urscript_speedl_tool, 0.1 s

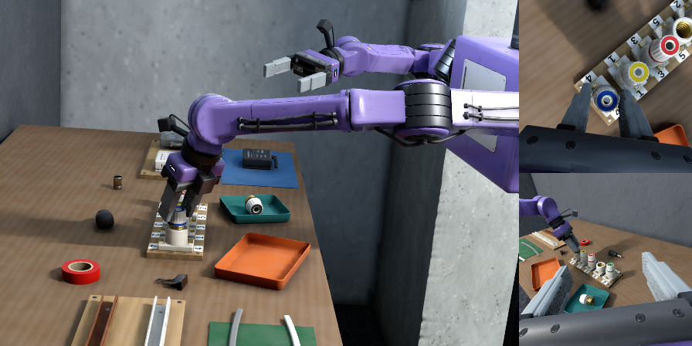R 82 347 1847, -72 16 -67, -69 -13 71, 94. L -110 527 1459, -29 90 32, 75 1 66, 38. Camera 1412, 2 29 96, 100 -7 0

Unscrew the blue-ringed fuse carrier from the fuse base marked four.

speedl(in_tool([0.000, 0.000, 0.000, 0.00, 0.00, 0.00]), a=5) # right
rq_move(0) # right
speedl(in_tool([-0.008, -0.003, 0.006, 0.09, -0.03, -0.20]), a=5) # left
rq_move(254) # left
